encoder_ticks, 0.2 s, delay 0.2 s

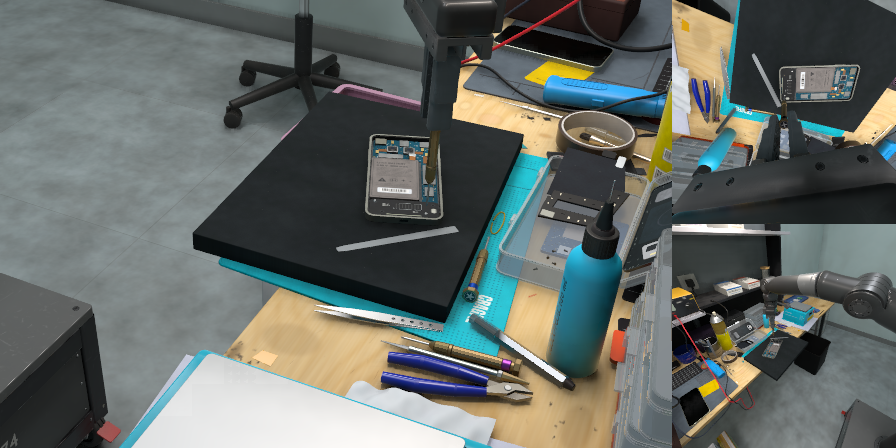R joints -10 64 -23 39 21 80 141, 839 33 141, 0 0 -100, -57 82 0, 13. Camera 1056 -688 532, -32 76 -57, 91 42 4
1935,2776,1782,2497,2291,2953,3648,13

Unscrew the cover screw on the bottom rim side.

1933,2776,1783,2501,2291,2948,3646,9
